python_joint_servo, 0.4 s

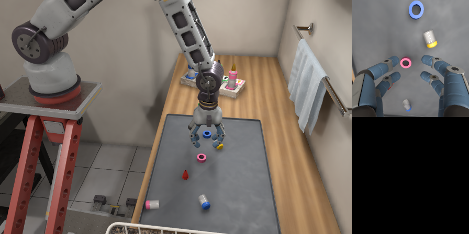R joints 93 49 105 1 26 -14, 155 -546 82, 0 0 -100, 19 -98 0, 42, tips 18 -29 146, 18 29 146, -18 29 146, -18 -29 146. Torso joints 562. Base. Camera -582 -596 739, 78 17 -60, 20 -98 -1
arm.servo_j([1.621, 0.849, 1.837, 0.011, 0.453, -0.251])
arm.gripper.move(0.042)
arm.move_thumb(0.018, -0.029, 0.146)
arm.move_index(0.018, 0.029, 0.146)
arm.move_middle(-0.018, 0.029, 0.146)
arm.move_ring(-0.018, -0.029, 0.146)
torso.move(0.562)
base.move(0.000, 0.000, 0.000)

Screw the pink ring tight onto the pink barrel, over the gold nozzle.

arm.servo_j([1.686, 0.926, 1.822, -0.003, 0.390, -0.435])
arm.gripper.move(0.043)
